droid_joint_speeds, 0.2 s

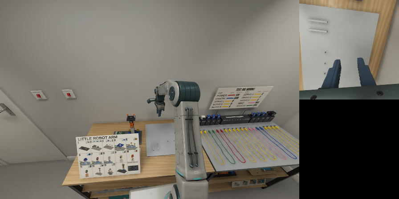R joints 9 39 10 86 -7 56 -95, 634 -17 265, 0 0 -100, 99 15 0, 30. Torso joints 588. Base. Camera 11 139 857, 81 -10 -57, -12 -99 0

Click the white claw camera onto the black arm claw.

[0.38, 0.22, 0.03, -0.08, -0.07, -0.16, -0.56, 0.73, 0.000, 0.000, 0.000, 0.00]
